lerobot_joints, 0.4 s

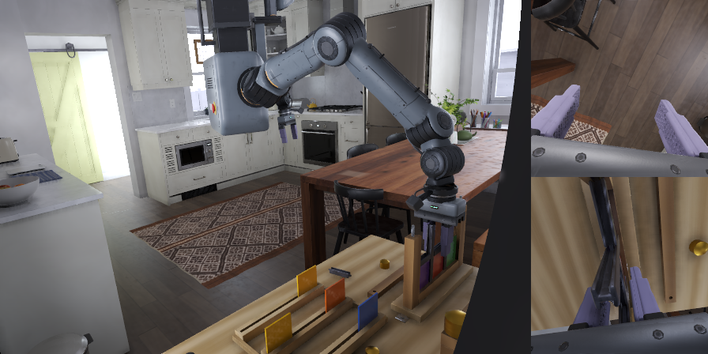R joints -33 116 -29 82 -27 28 77, 297 -713 112, 0 0 -100, -40 91 0, 28. L joints -15 105 6 131 -66 5 -97, 347 388 219, 10 -9 -99, -79 -61 -2, 94. Torso joints 598. Base. Camera -281 -1336 520, 26 93 -26, 95 -29 -8
{"right_j1.pos": -33.2, "right_j2.pos": 115.7, "right_j3.pos": -28.6, "right_j4.pos": 82.5, "right_j5.pos": -27.1, "right_j6.pos": 28.0, "right_j7.pos": 77.2, "right_grip.pos": 30, "left_j1.pos": -15.0, "left_j2.pos": 105.1, "left_j3.pos": 6.0, "left_j4.pos": 130.8, "left_j5.pos": -65.5, "left_j6.pos": 4.9, "left_j7.pos": -97.3, "left_grip.pos": 100, "t1.pos": 598.1, "forward.pos": 0.0, "left.pos": 0.0, "turn_left.pos": 0.0}

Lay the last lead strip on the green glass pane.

{"right_j1.pos": -26.8, "right_j2.pos": 118.5, "right_j3.pos": -33.2, "right_j4.pos": 84.9, "right_j5.pos": -28.2, "right_j6.pos": 29.6, "right_j7.pos": 77.2, "right_grip.pos": 30, "left_j1.pos": -15.0, "left_j2.pos": 105.1, "left_j3.pos": 6.0, "left_j4.pos": 130.8, "left_j5.pos": -65.5, "left_j6.pos": 4.9, "left_j7.pos": -97.3, "left_grip.pos": 100, "t1.pos": 598.3, "forward.pos": -0.1, "left.pos": -0.2, "turn_left.pos": 0.0}
